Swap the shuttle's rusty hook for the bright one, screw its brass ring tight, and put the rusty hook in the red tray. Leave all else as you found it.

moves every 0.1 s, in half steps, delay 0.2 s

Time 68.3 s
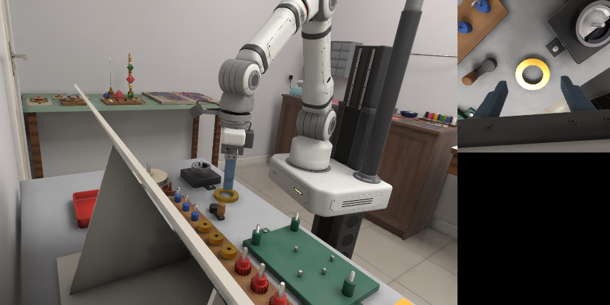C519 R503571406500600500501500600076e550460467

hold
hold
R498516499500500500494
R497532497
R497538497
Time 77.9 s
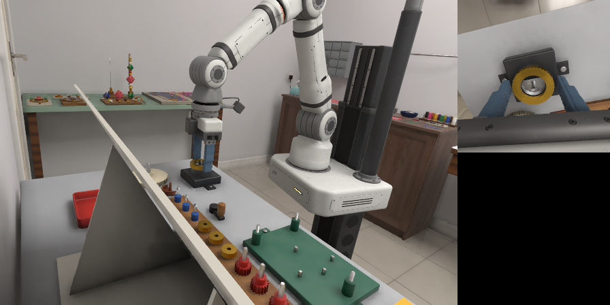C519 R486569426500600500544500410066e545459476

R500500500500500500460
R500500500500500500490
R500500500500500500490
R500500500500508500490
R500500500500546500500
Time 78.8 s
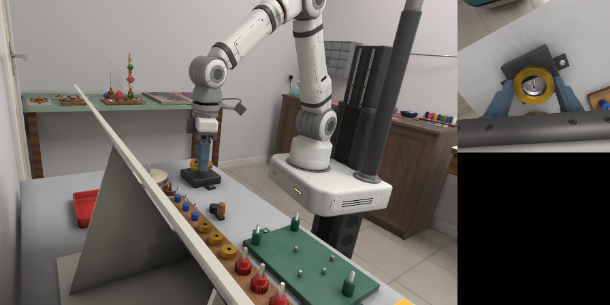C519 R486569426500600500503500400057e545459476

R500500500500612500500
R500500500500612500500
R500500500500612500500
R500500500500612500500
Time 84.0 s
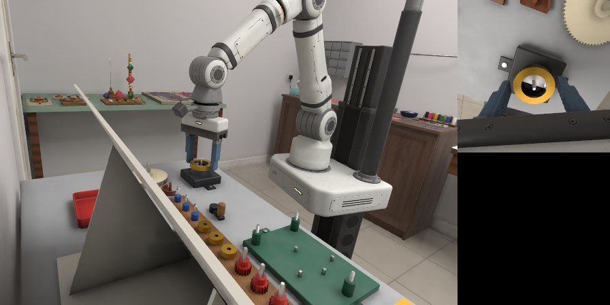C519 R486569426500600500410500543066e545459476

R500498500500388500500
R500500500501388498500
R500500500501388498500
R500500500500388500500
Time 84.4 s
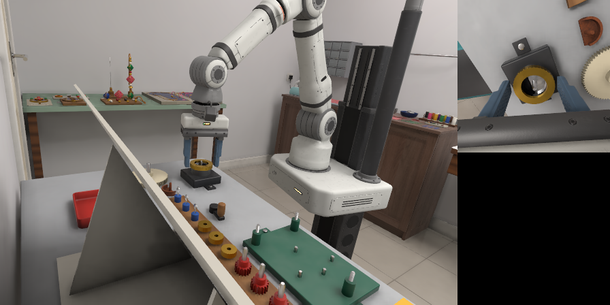C519 R486569426500600500412500453066e545459476

R500500500498388499500
R502500501500388500500
R500500500500388500500
R500498500500388500500
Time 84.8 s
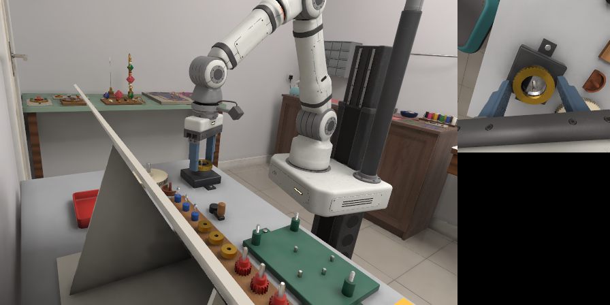C519 R486569426500600500476500403066e545459476

R499498502500396500500
R500500500500436500500
R500500500500476500500
hold
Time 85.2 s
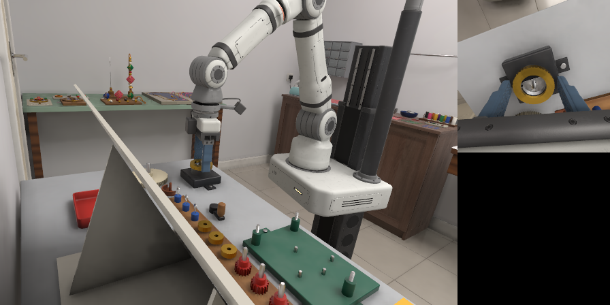C519 R486569426500600500543500410066e545459476

R500500500500500500460
R500500500500502500460
R500500500500502500460
R500500500500500500460
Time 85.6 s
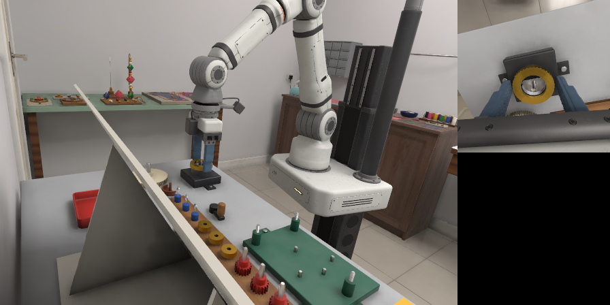C519 R486569426500600500544500410058e545459476

R500500500498508499490
R500500500498546499490
R500500500500586500490
R500500500500608500500
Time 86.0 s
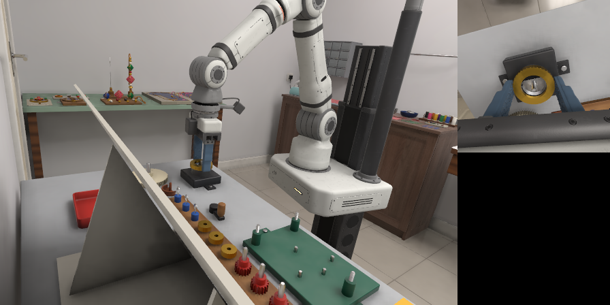C519 R486569426500600500531500405057e545459476

R500500500500612500500
R500500500500612500500
R500500500500612500500
R500500500500612500500
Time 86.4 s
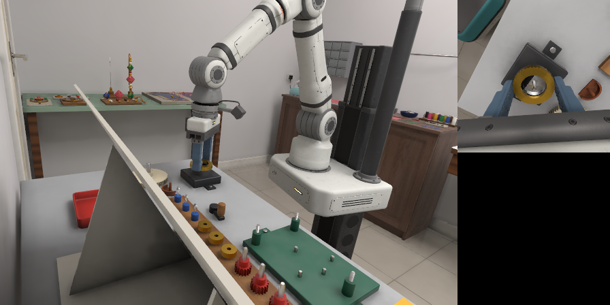C519 R486569426500600500453500412057e545459476

R502500501500612500500
R502500501500612500500
R502500501502612501500
R502500501502612501500
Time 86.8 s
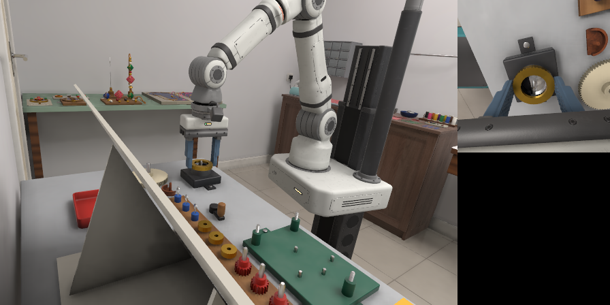C519 R486569426500600500403500475057e545459476

R502500501500612500500
R502500501499612502500
R502500501500612500500
R502500501500610500500
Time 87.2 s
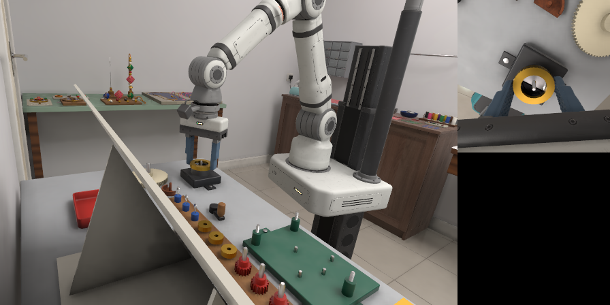C519 R485570426500600500416500555057e545459476

R502500501502610501500
R502500501500612500500
R502500501500612500500
R502500501500612500500
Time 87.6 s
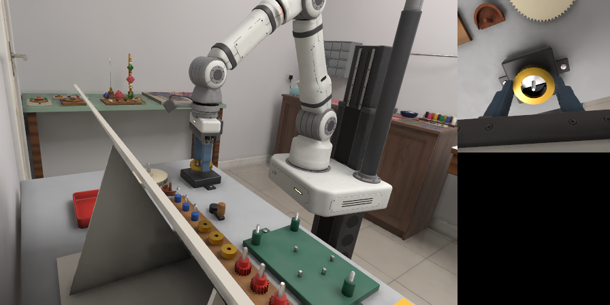C519 R485570426500600500483500599057e545459476

R502500501500612500500
R503500499500612500500
R503500499500612500500
R503500499500612500500
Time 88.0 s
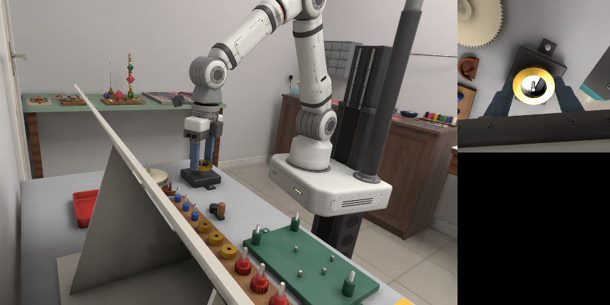C519 R485570426500600500561500579057e545459476

R503500499500612500500
R503500499500612500500
R503500499500612500500
R503500499498612499500
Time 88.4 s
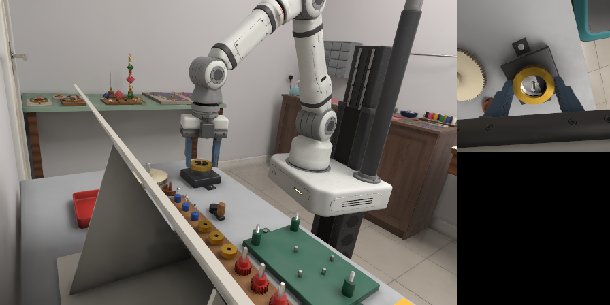C519 R485570426500600501600500508057e545459476

R503500499499604502500
R500498500500566500500
R500498500500524500500
R502498501500504500500
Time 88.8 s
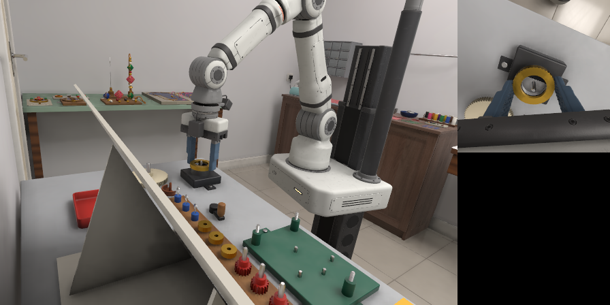C519 R486570426500600500582500443057e545459476

hold
R503498499500500500510
R503498499500500500509
hold
R500500500
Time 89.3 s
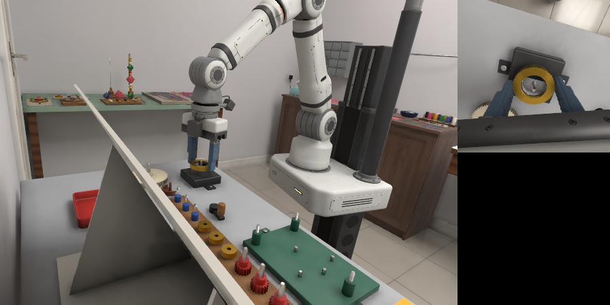C519 R486570426500600500581500441057e545459476

R497500501500492500500
R500500500500454500500
R500500500500412500500
R500500500500392500500
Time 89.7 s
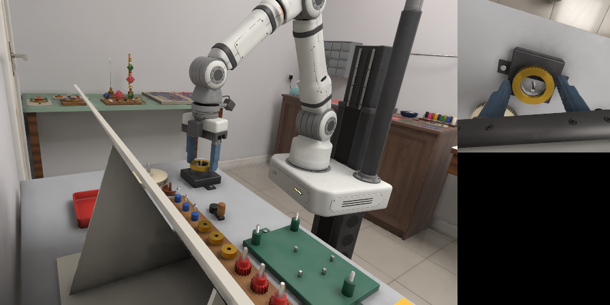C519 R486570426500600500584500446066e545459476

R500500500500390500500
R500498500501388498500
R500498500501388498500
R500500500500388500500
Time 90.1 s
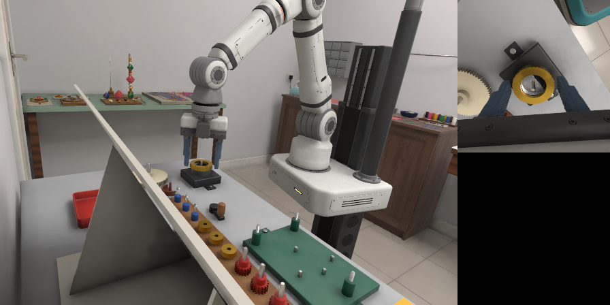C519 R486570426500600500598500521066e545459476

R502500501498388499500
R502500501501388498500
R499500502501388498500
R500500500500388500500
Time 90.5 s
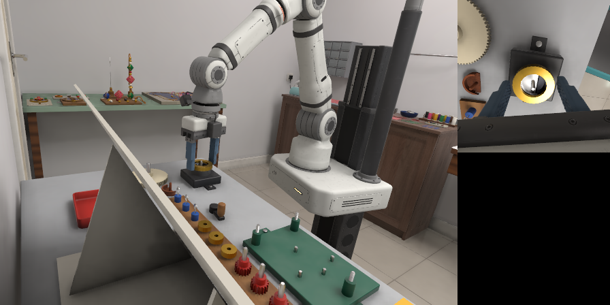C519 R486569426500600500550500587066e545459476

R500500500500390500500
R500500500500388500500
R500500500500388500500
R500498500500388500500
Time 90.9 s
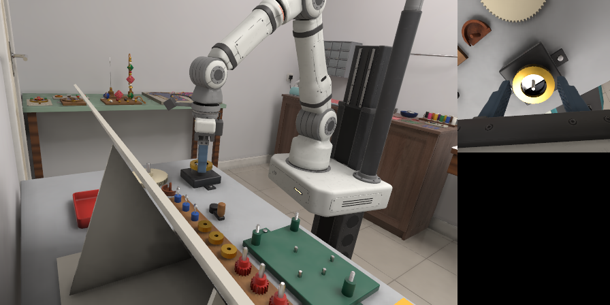C519 R486570426500600500480500598066e545459476

R500498500501388498500
R500500500501388498500
R500500500500390500500
R500500500500390500500
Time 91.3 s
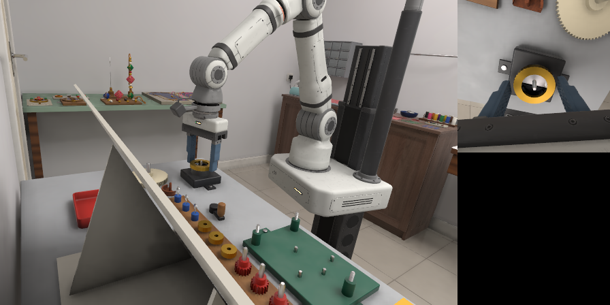C519 R486569426500600500409500542066e545459476

R500500500500388500500
R500500500500388500500
R500498500500388500500
R500498500500388500500
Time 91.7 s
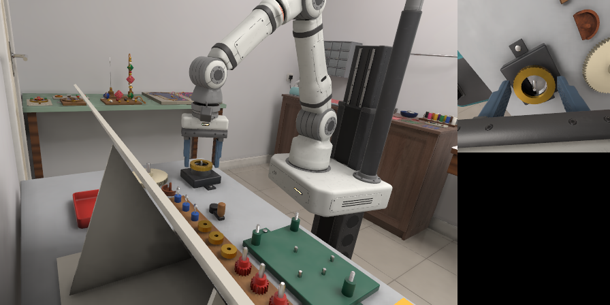C519 R486570426500600500407500462066e545459476

R500500500501388498500
R500500500501388498500
R500500500498388499500
R499500502498388499500
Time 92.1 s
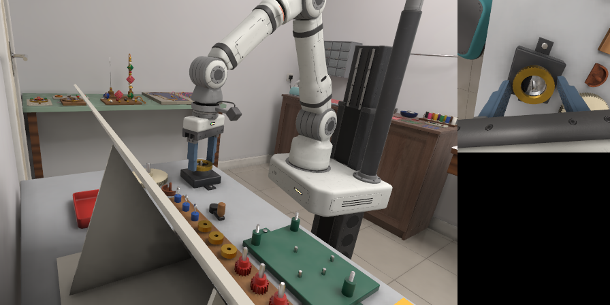C519 R486570426500600501466501406066e545459476

R501500503500396500500
R500500500500434500500
hold
hold
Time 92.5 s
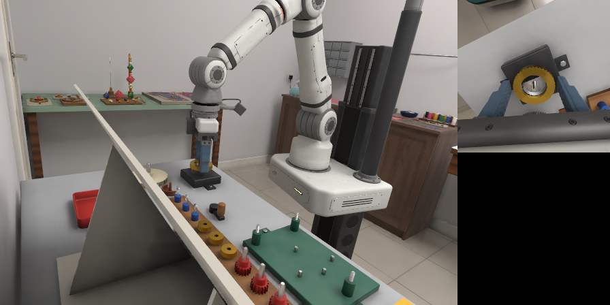C519 R486570427500600500540500409066e545459476

R500500500500500500460
R500500500500500500460
R500500500500500500460
R500500500500500500490
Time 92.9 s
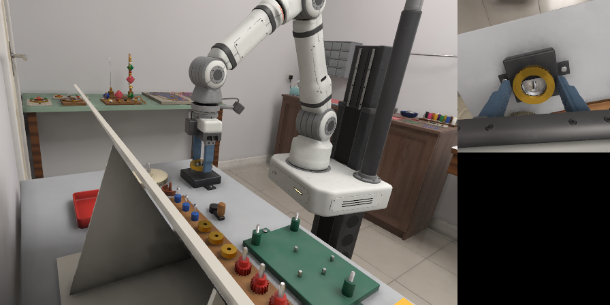C519 R486570426500600500545500410059e545459476

R500500500500508500490
R500500500500544500490
R500500500500584500500
R500500500500602500500
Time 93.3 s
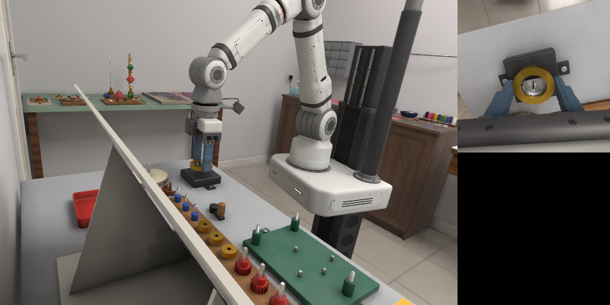C519 R486570426500600500539500408057e545459476

R500500500500606500500
R500500500502606501500
R500500500502606501500
R500500500500606500500
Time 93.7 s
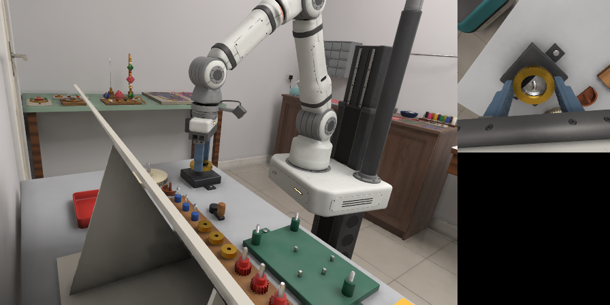C519 R486570426500600500466500406057e545459476

R502500501500606500500
R502500501500606500500
R502500501500606500500
R502500501500606500500
